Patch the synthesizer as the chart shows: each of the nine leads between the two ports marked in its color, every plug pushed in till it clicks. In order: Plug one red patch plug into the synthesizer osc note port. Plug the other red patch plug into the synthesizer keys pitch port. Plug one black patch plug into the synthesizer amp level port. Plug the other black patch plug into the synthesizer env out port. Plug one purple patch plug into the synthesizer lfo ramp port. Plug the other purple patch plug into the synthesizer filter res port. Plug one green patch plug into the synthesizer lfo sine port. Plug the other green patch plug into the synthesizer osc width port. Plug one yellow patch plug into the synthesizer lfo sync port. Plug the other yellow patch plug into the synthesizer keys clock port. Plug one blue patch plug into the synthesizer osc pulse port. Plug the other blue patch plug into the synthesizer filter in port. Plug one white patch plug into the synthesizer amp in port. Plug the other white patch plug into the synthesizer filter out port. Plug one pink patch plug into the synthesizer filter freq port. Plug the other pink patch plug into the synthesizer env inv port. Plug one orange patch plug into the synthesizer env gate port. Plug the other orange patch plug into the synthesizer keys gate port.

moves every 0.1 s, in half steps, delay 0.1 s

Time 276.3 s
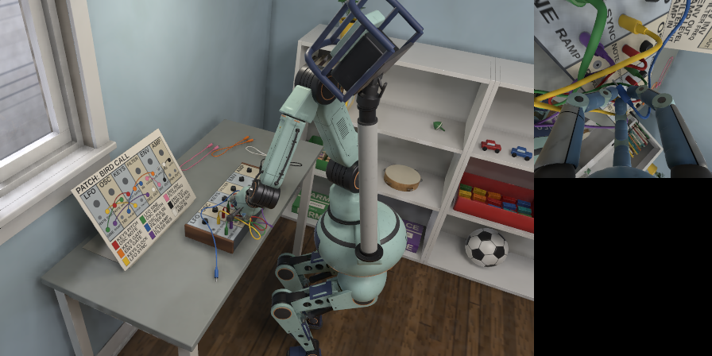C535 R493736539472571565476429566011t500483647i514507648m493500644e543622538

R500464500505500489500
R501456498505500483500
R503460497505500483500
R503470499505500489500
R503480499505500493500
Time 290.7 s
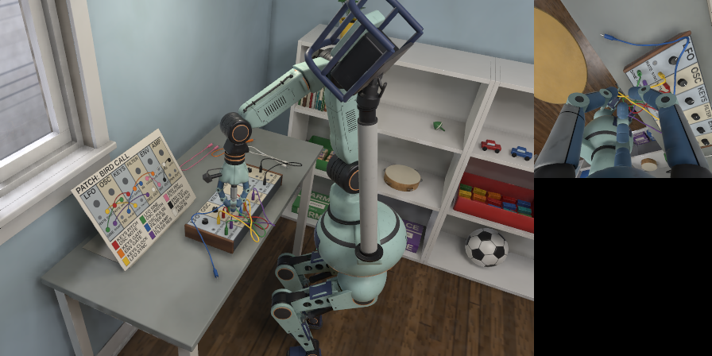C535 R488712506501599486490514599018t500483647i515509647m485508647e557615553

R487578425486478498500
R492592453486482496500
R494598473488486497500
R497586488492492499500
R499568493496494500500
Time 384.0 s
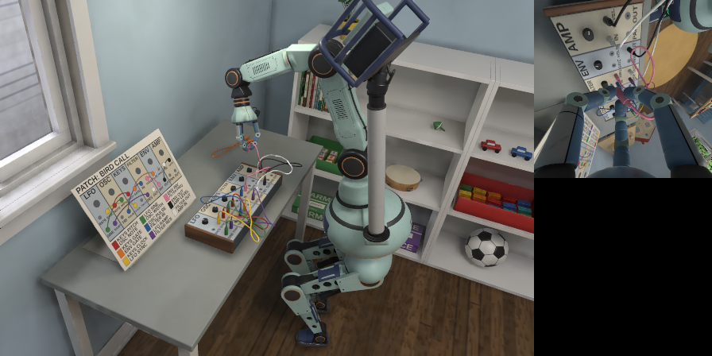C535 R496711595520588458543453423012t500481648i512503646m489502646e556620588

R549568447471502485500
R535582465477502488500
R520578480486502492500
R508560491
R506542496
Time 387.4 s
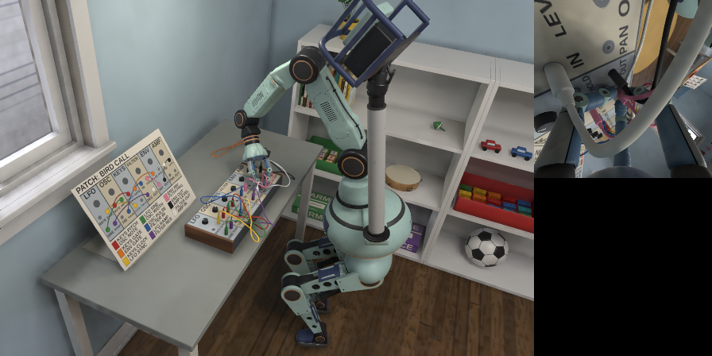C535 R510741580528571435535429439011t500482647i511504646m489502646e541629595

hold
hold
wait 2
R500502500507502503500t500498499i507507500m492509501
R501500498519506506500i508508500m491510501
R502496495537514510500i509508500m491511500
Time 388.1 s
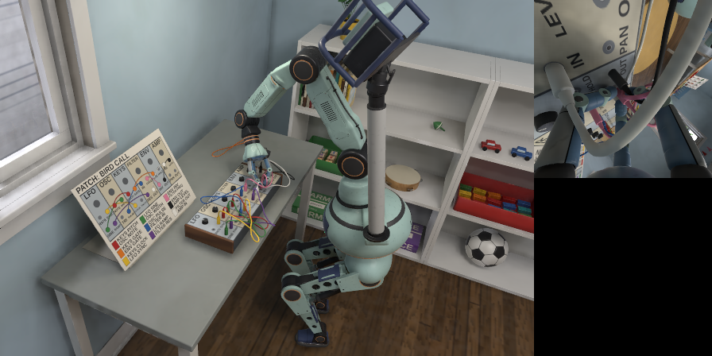C535 R510741580527571435535430438012t500482647i511504646m489502646e542629595

R503492493553520514500i507506500m495505500
R505492489563522517500m500499500
R505492489566522518500
R502492490558520517500i502500501
R500494491544516515500i501499501m502499500
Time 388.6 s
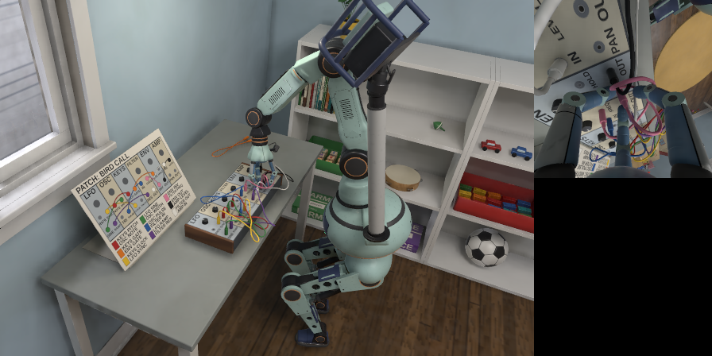C535 R511741579508597476528474407028t500480646i520513646m481511646e563616582

R499498493528512510500i500499501
R500500496515506505500i498499501
Ri498499501
R500500500i498499500
R500500500500502500500i498499500
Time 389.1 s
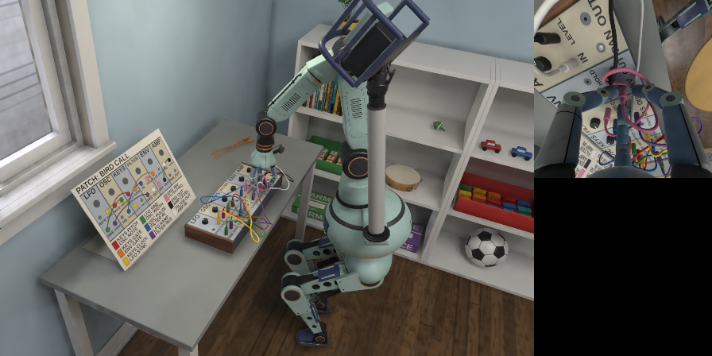C535 R511740578500600500521500402026t500480646i520511647m483509646e570614580

Ri498499500m500501501
Ri498499500
Rt500505500i494497500m505498500
R501502503
R500502504t500505500i494497499m505497499
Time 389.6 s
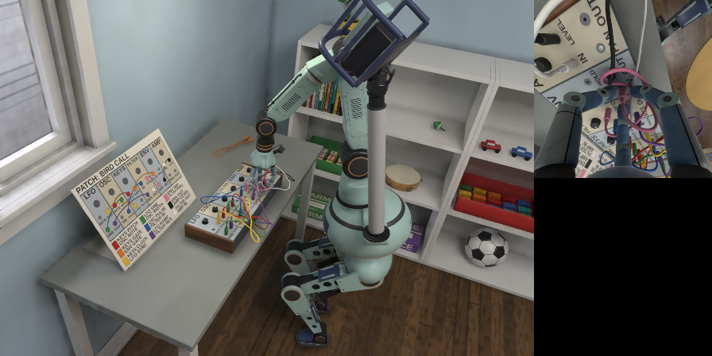C535 R511740578500600500520500402022t500481646i517509647m484510647e570614580

Rt500505500i494497499m505497500
Rt500505500i495497500m504497500
Rt500505500i495497500m504497500
Rt500504498i494497497m506496497
R500502500t500514493i482490489m518490489
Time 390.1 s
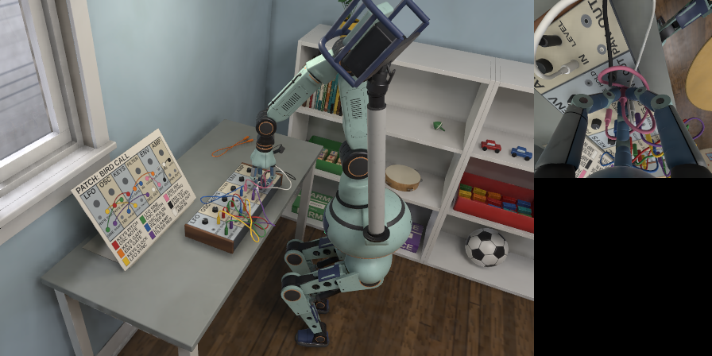C535 R511740579500600499520500402009t500488647i511506648m489506648e570614580

Rt500522487i473484479m527484479
R500506500t500524485i470483476m530483476
R499512502
R499516502
R499518502
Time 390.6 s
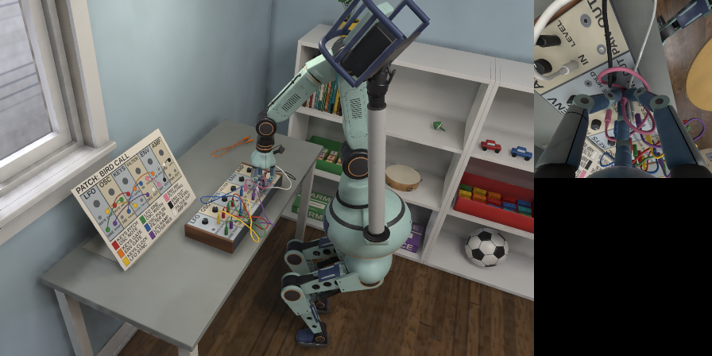C535 R511741579500600500520500402005t500490646i510506647m491506646e570614580

R501520503
R500520500
R500516500
hold
R499512502
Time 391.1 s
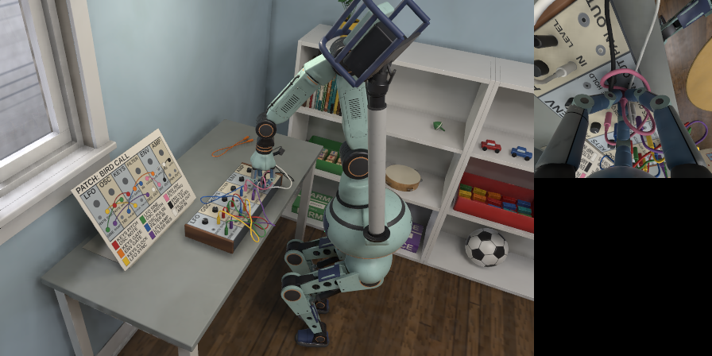C535 R511742579500600499520499402005t500490646i509506646m491506646e568615580

R499508502
hold
R499508502
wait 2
R499506502t500520488i474484480m526484480
R499502502t500510494i485491490m514491490
R499492502t500498499i500499498m500499498
R500480500t500493501i505502500m494502500
R500458500t500494501i505502500m494503500
R501442503t500495501i505502500
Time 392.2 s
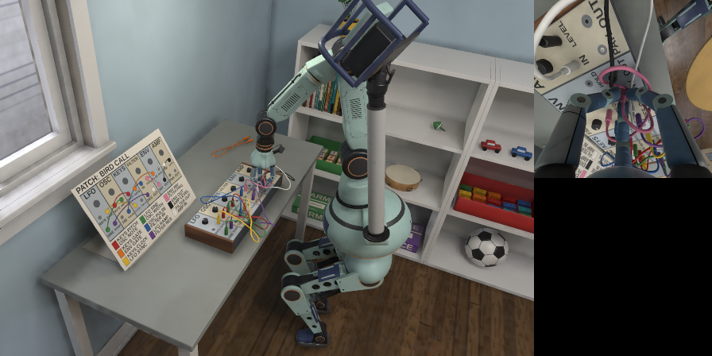C535 R510739579500600499520500402012t500485646i512507646m488507646e570614580

R499442506t500499500i502501500
R496444514m500500501
R494436528503504499500m501500500
R490424544504510500500i499500500
R486426568504514500500
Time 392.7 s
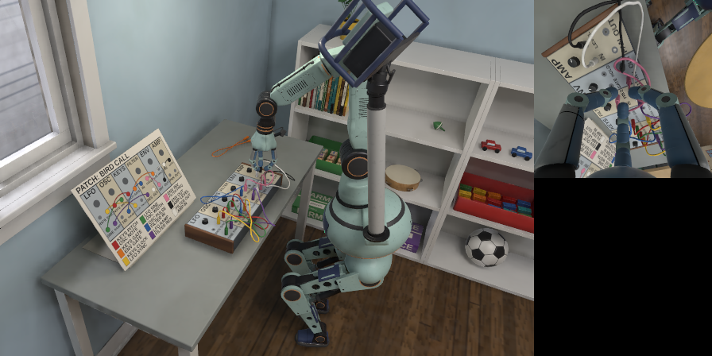C535 R510722584499600501517501402018t500483646i515509646m485509647e581612579

R480444591504516500500
R476466610506520501500
R475486616509522500500
R474498620509522500500
R473502617509524500500
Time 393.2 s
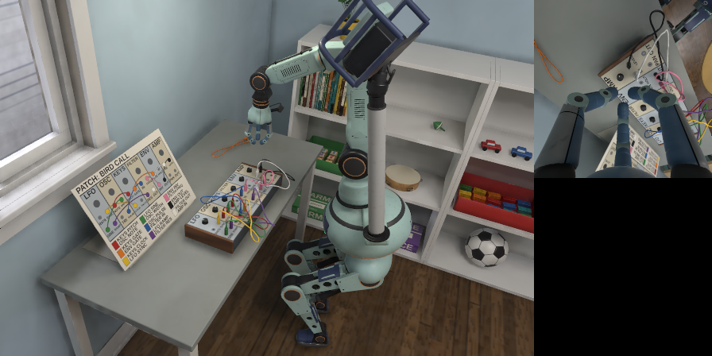C535 R504711610500600505500505400018t500483646i514509646m485509647e579612578

R473502617509526500500
R474502620512526499500
R474504620512526499500
R474504620510526498500
R473504621510528498500
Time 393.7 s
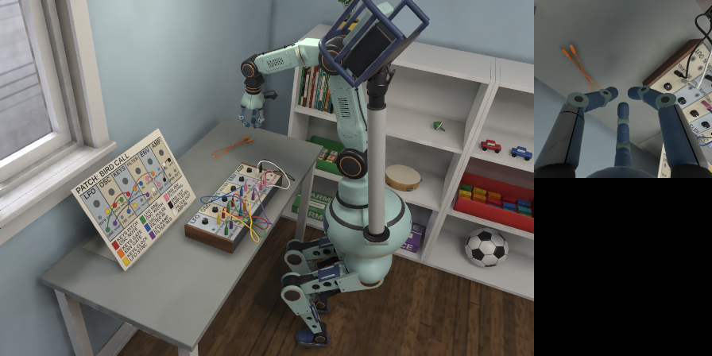C535 R498711642503599512477512403018t500483646i514509646m486509647e563617587

R472504619510528498500
R472504619510526498500
R475504618510524498500
R475512616510524498500
R475526611508522497500
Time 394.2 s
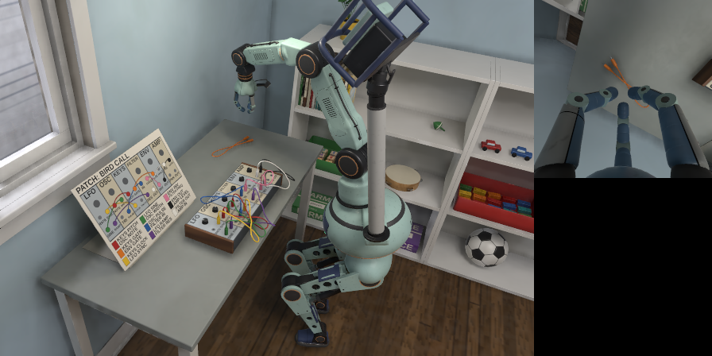C535 R492711671509598517457519412018t500483646i514509646m486509647e548628604

R476554599508520497500
R481580579507518499500
R486596551507516499500
R492600529505514498500
R494584513503508499500
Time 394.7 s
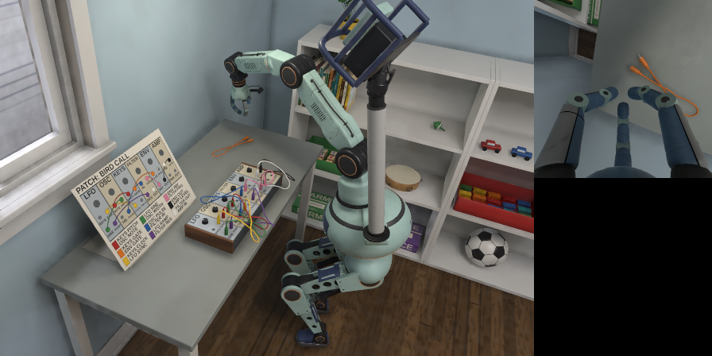C535 R487729696516597520441525423018t500483646i514508646m486509647e536646622

R497564507502504501500
R498542504
R499526502
R500514500
hold
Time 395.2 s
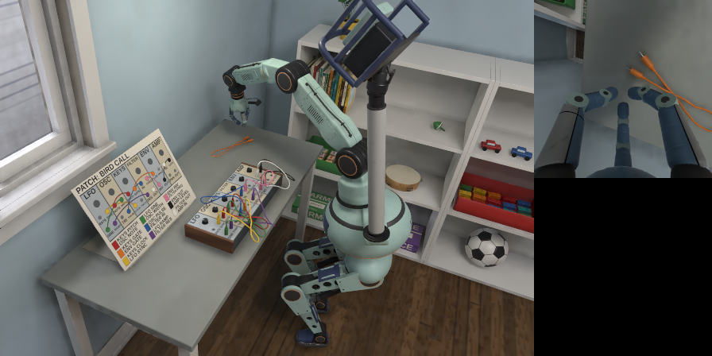C535 R486742697517596520439526425018t500483646i514508646m486509647e533653626

R500502500
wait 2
R510514491500498500500
R519530482500496500500
R521542481500494500500
R518548484500494500500
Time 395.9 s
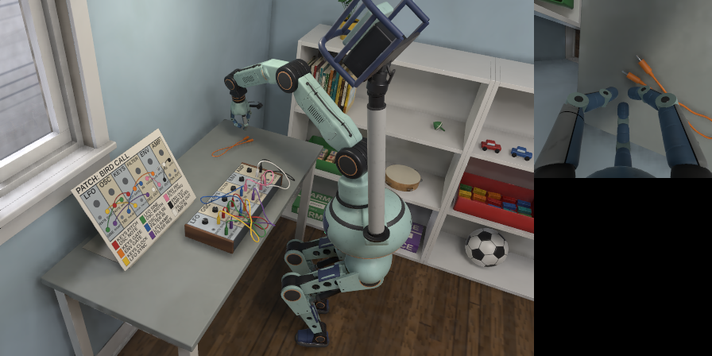C535 R488746695516597520440526424018t500483646i514508646m486509647e533651625

R512548488
R507538494
R503526499
R500516500
hold
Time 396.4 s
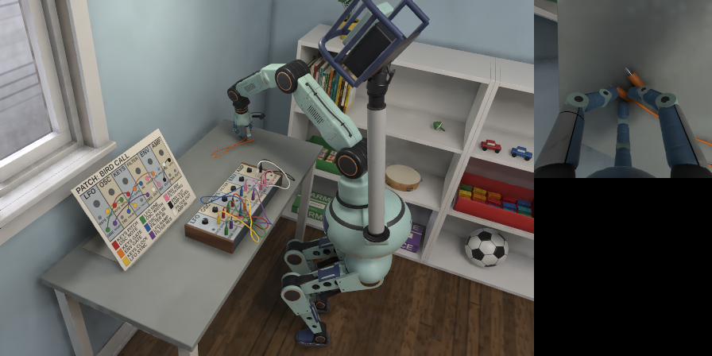C535 R491757693516596521442526423018t500483646i514508646m486509647e532652625

R500504500
R500504500
Ri501501501
Ri502501501
hold
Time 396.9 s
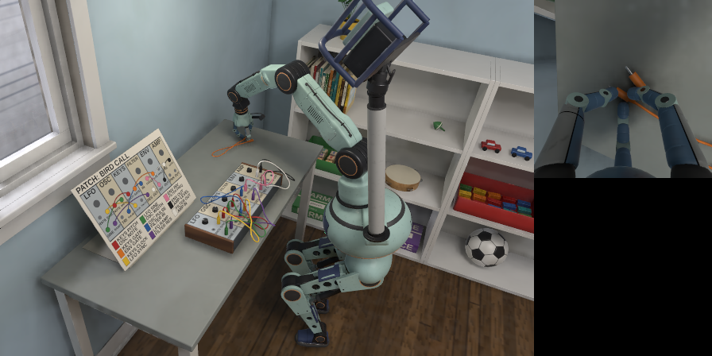C535 R491757693516596521442526423017t500483646i514508646m486509647e532653625

Rt500500501
hold
R500506500i502501501
R502506501
R503506503
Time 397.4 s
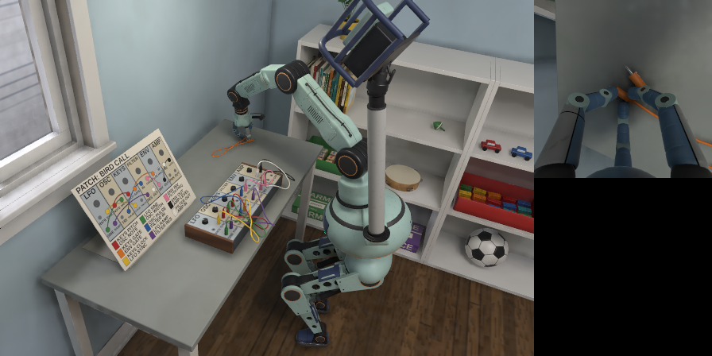C535 R491757693516596521442526423017t500483647i514508646m486509647e532653625

R505508504
R505508504t500499500i502501501
hold
hold
hold
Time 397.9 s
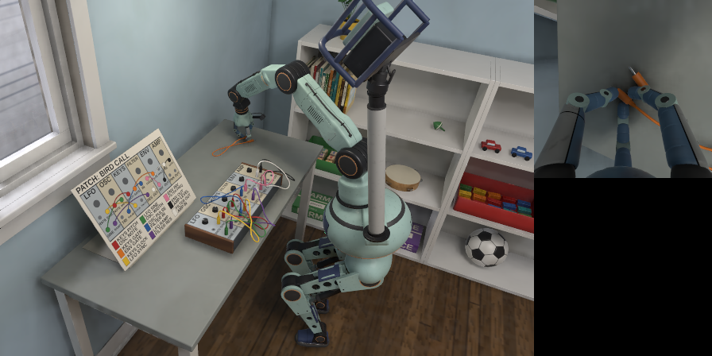C535 R491757694516596521442526423017t500484646i515508647m486509647e532653626

Ri501501500
hold
Rt500499501
hold
hold
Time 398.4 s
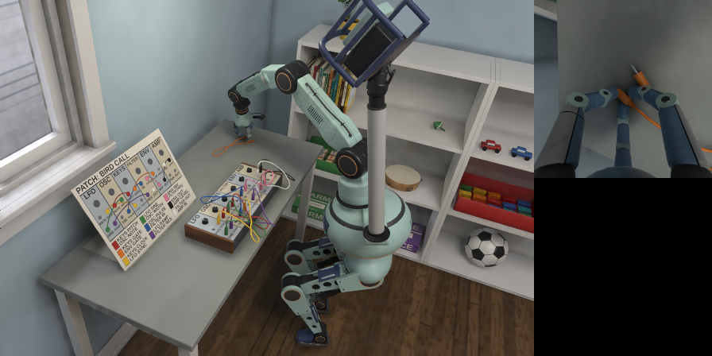C535 R491758694516596521442527423018t500483646i515509647m486509647e532653626

Ri500501500
hold
Ri486492495m514492495
hold
Ri486491494m513492494
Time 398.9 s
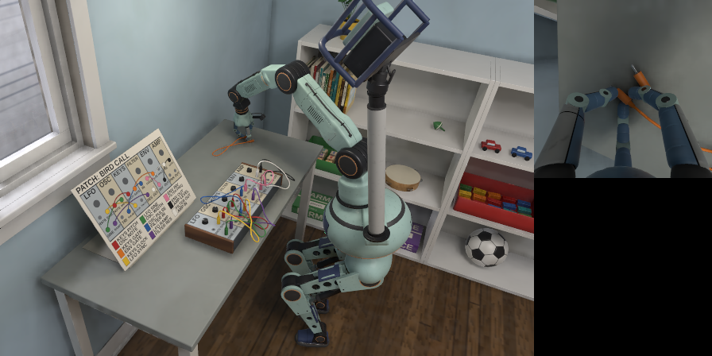C535 R491757694516596521442527423018t500483647i515509647m486509646e532653626

Ri484491491m516491491
Rt500501500
Ri484494492m516494492
Rt500503499
hold
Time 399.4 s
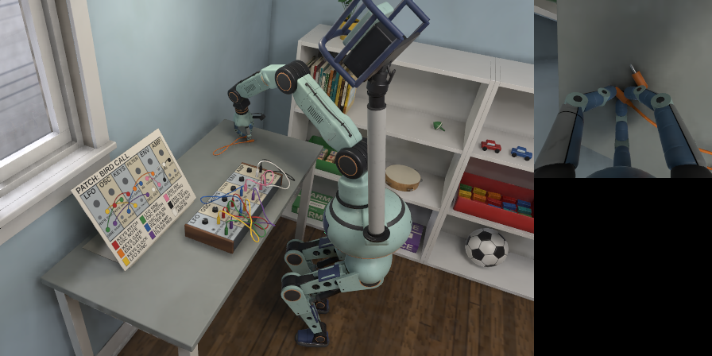C535 R491757694516596521442527423013t500480648i512504646m489503646e532653626

hold
hold
R502484495
R503460488
R503430479496496505500
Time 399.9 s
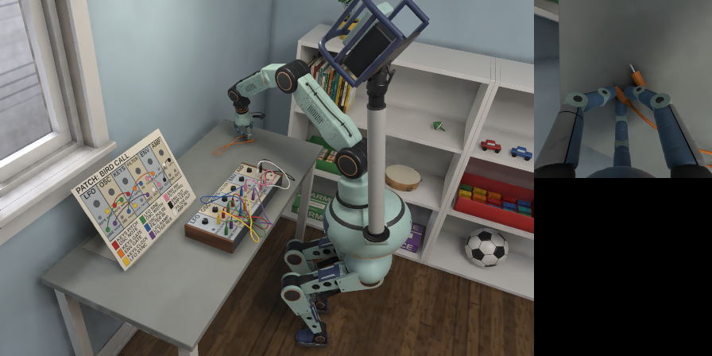C535 R492755693516596521442527423012t500481647i512503647m489502646e533652625

R503412473490492507500
R504396471488490508500
R506388467485488509500
R506386457480484511500
R507394444477482512500m516497492
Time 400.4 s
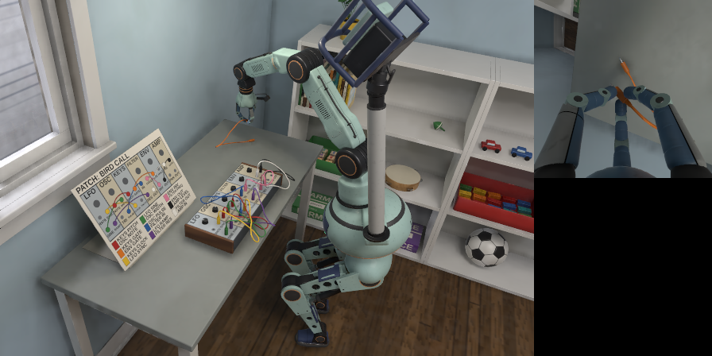C535 R492732686508599515447517417012t500481647i512503647m489502646e541638617

R507416424477482512500
R509438404475482511500
R511464389474482510500
R509486384471480511500
R509498380469478511500
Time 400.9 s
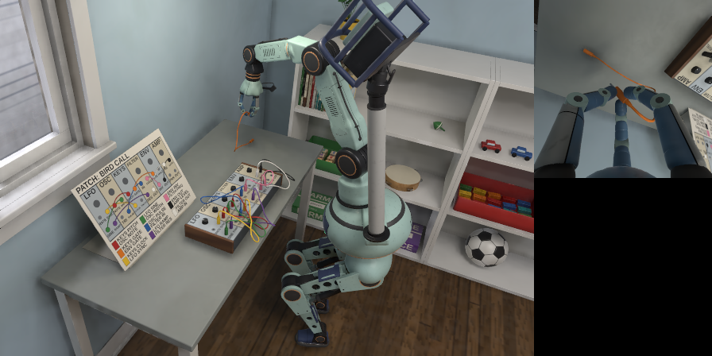C535 R494711660495600492462491408012t500481647i512503647m489502646e552625605

R510500378469478511500
R509500380470480509500
R510500378469480506500
R509502380470480504500
R508502381472480505500
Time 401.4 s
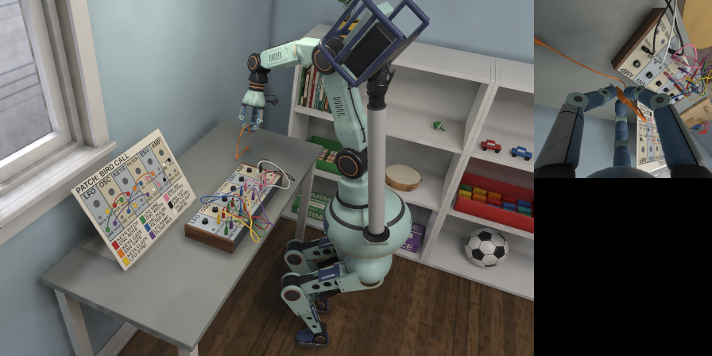C535 R496711629491594467481466408012t500481647i512503647m489502646e559619594

R509502380472480505500
R511506380472482503500
R508524386476484500500
R508544392478486501500
R506568417480488500500
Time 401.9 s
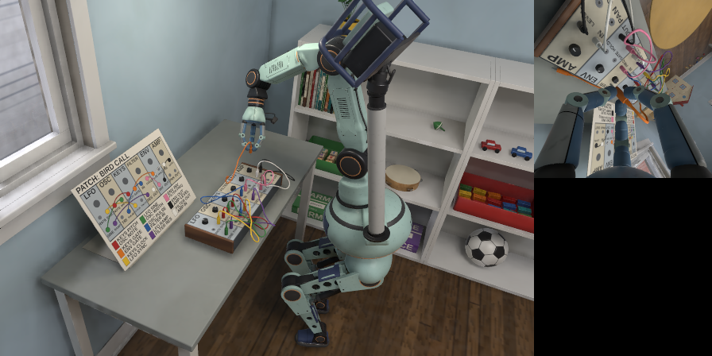C535 R499714594496582443498443418012t500481647i512503647m489502646e563617588

R504582445485490500500
R501578472489494500500
R501562487
R501544494
R500528496
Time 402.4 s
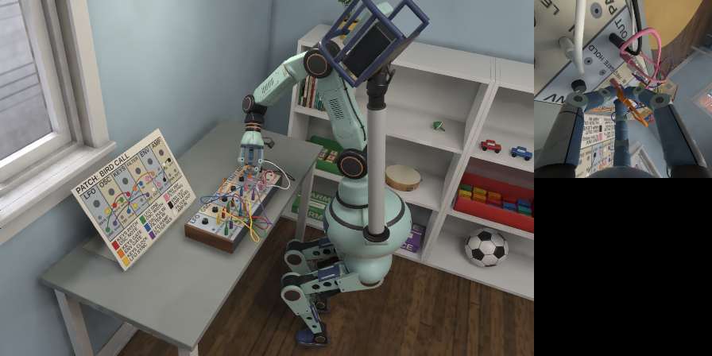C535 R500733583499576435503435424012t500481647i512503647m489502646e552622592

R501514498
R500506500
hold
hold
R500500500
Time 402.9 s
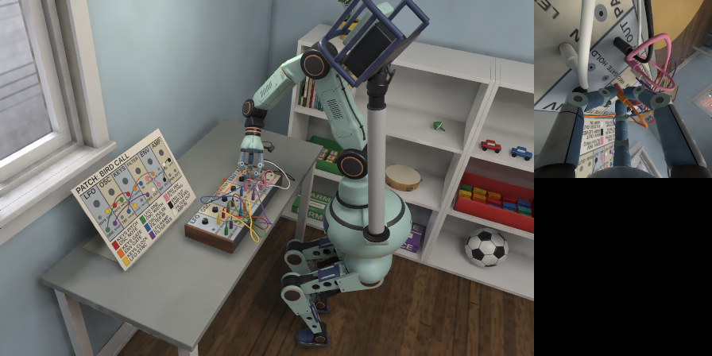C535 R499735583499576435503435424012t500481647i512503647m489502646e550624593

hold
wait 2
R501506503500500496500
R500512504501500492500
R498514504501500494500
R499512502
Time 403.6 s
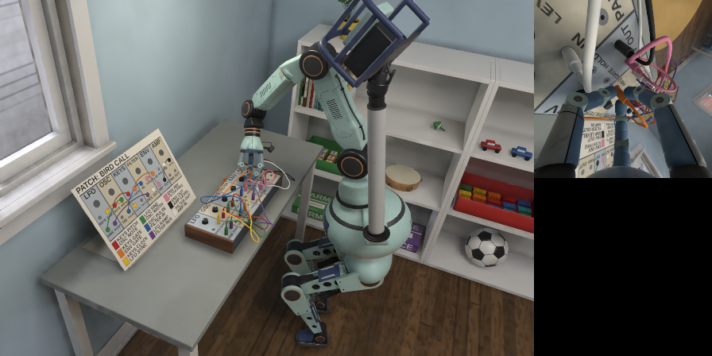C535 R500737583501577436501436423012t500481647i512503647m489502646e549624593

R500510500
R500508500
R500506500
R500504500
hold
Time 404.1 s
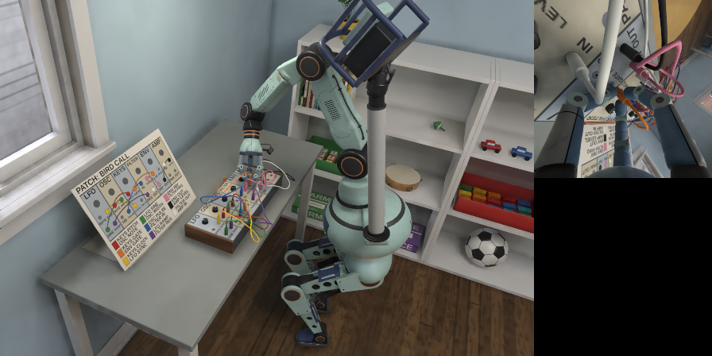C535 R499739583502576436501436424011t500481647i512503647m489502646e547626594

hold
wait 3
R499502502
R500504504
R500506504
R501506503
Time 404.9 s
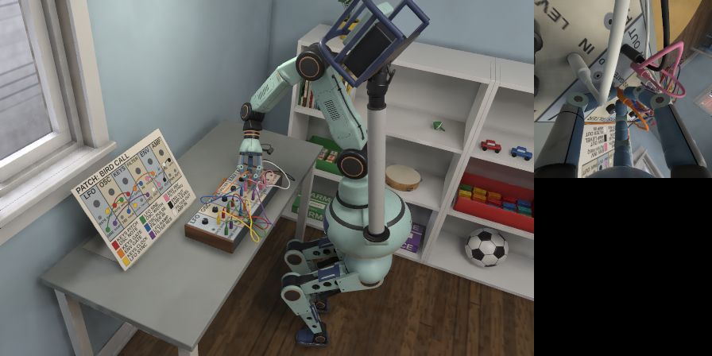C535 R499740584502576436501436424011t500482647i512503647m490503646e546626595

R499506502
R499508502
hold
hold
hold
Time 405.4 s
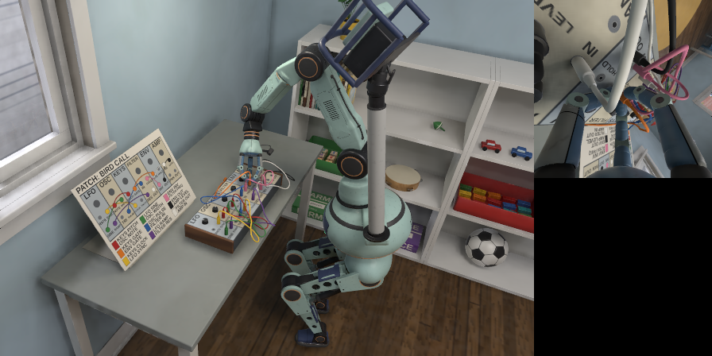C535 R499741584502576435501435424011t500483647i512503647m490503646e546627595

hold
hold
R501502498509502500500i492498497m508498497
R501500498518506499500t500499500i499500500m501500500
R502498496534512497500t500497500i502501500m498501500
R501496494550516496500t500495500i503502499m497502499
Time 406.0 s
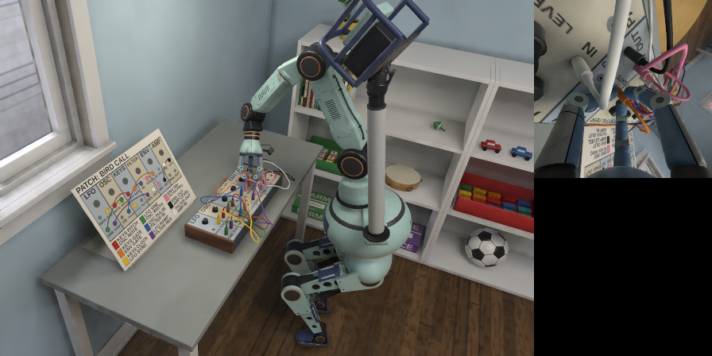C535 R499741584501580440499440420012t500483647i512504647m489503647e548625593

R502494490559520495500i506505499m493505499
R500494489559522495500t500499500i505505500m494506500
R498494490552518496500t500501500
R497496492543516497500i501503501m499502501
R498498495527512499500i500503500m500501500
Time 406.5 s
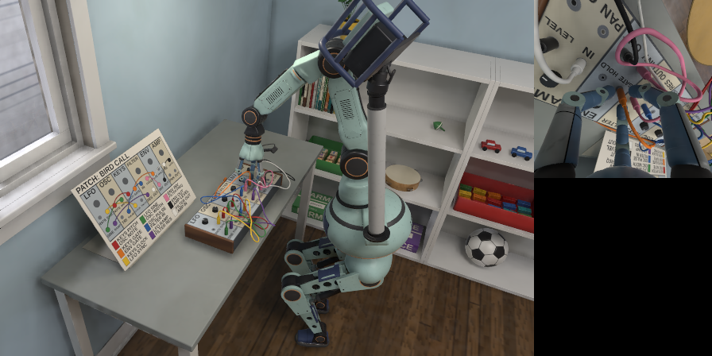C535 R500740583499599486482486403024t500479647i518508646m482509646e561617582

R498500499513506499500i500503500
R500500500506502501500i500501500
R500500500
Ri500499500
hold
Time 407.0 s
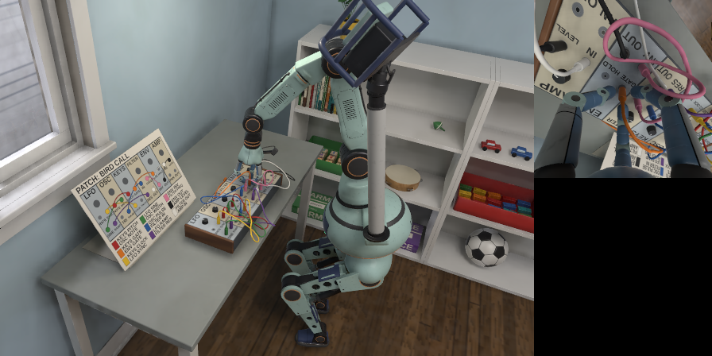C535 R499740583499600500476500403025t500479647i518511647m482510646e562617580

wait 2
R502500501
hold
R502502501
hold
R500500500
hold
R500500500t500505500i495498500m504498500
R501502503
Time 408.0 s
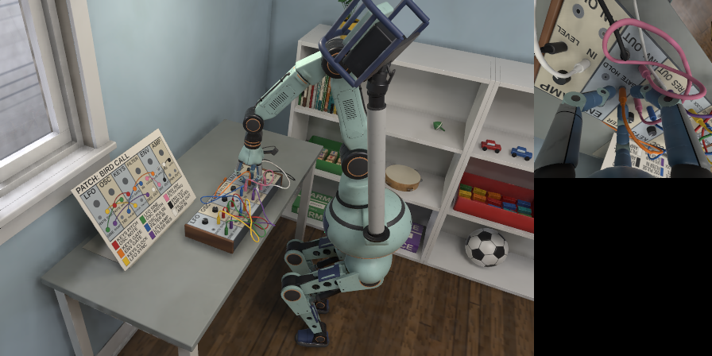C535 R500740583499600500476500403025t500480647i518510647m482510646e562617580

Rt500506500i495497500m504498500
R500502500t500506500i495497500m504498500
Rt500505500i495497500m504498500
Rt500506500i495497500m504498500
Rt500501500i499499500m505497500
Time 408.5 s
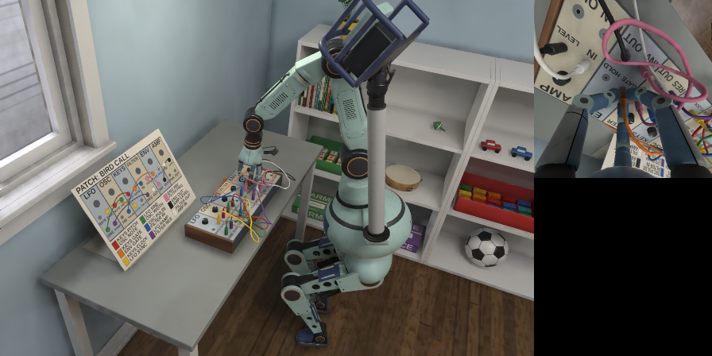C535 R500741583499600500476500403010t500488647i511507647m488507647e562617580

Rt500506497i493495496m507496497
R500504500t500514491i482489487m517490488
R499508502t500518489i478487484m520488485
R501512503t500516490i479488485
R501516503t500518489i477487483m522488484
